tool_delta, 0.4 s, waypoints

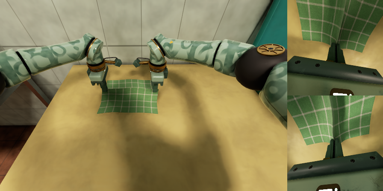R 54 430 428, 0 100 0, -1 0 100, 2. L -185 430 430, 1 100 0, 0 0 -100, 2. Base. Head 0 48. Camera 1254, 0 74 67, 100 0 0

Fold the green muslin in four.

R500497458501499500499 L501504458500500500499 B500500500
